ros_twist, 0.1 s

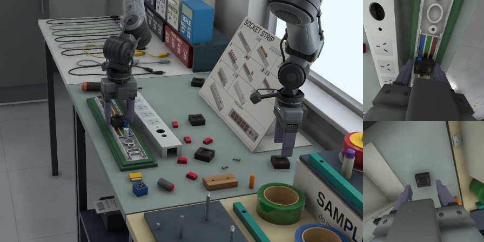R 471 -158 63, 0 0 -100, -24 -97 0, 64. L 101 144 42, 0 -1 -100, -100 1 0, 55. Base. Camera -280 -1317 786, 33 83 -44, 94 -34 5

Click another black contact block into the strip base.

right_twist: {linear: {x: -0.002, y: 0.004, z: -0.083}, angular: {x: 0.00, y: 0.00, z: 0.00}}
right_gripper: {position: 0.064}
left_twist: {linear: {x: 0.000, y: 0.000, z: 0.000}, angular: {x: 0.00, y: 0.00, z: 0.00}}
left_gripper: {position: 0.055}
cmd_vel: {linear: {x: 0.000, y: 0.000}, angular: {z: 0.00}}
